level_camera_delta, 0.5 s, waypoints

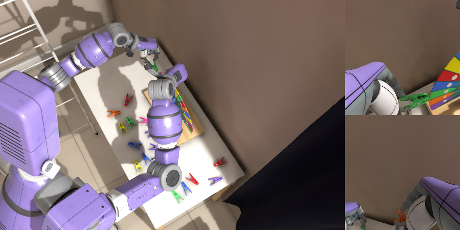R 17 1154 653, -28 83 48, 86 0 51, 8, tips 15 31 124, 15 63 125, 7 45 63, -10 43 56. L -58 1284 776, 11 97 -19, -86 0 -50, 9, tips 15 -30 124, 15 -63 125, 7 -45 63, -10 -43 56. Base. Camera 1462, 2 93 38, 100 -3 0

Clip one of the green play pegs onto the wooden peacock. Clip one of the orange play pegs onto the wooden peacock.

R500500500500500500492t501514496i502487496m500500500r500500500 L502501498499499499491t501487496i502513496m500500500r500500500 B500500500
